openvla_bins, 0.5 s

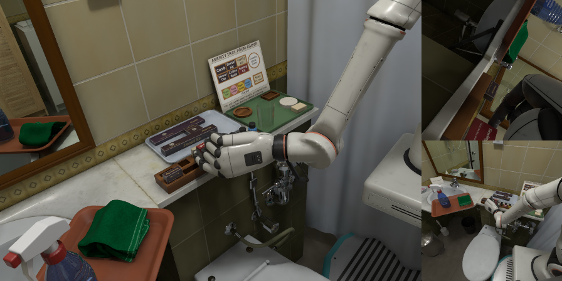R -6 22 890, -59 -26 77, -78 42 -46, 26, tips 21 34 176, 21 100 178, 9 64 89, -15 61 79, -31 60 72. Base. Camera 577, -12 -83 -55

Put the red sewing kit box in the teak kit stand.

129 133 132 125 127 128 21 128 128 128 128 128 128 128 128 128 128 128 128 128 128 128 128 128 128
